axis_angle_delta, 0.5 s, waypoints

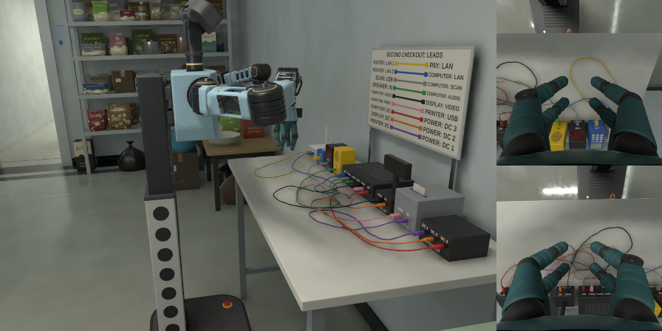R 328 -207 247, -4 0 -100, 1 100 0, 30, tips 19 -23 131, 19 23 131, -19 24 131, -19 -23 131. L 331 213 247, -4 1 -100, 1 100 0, 31, tips 18 24 131, 19 -23 131, -19 -23 131, -19 23 131. Base. Camera -24 -1443 560, 17 94 -29, 98 -19 -3

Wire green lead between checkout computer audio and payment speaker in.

done
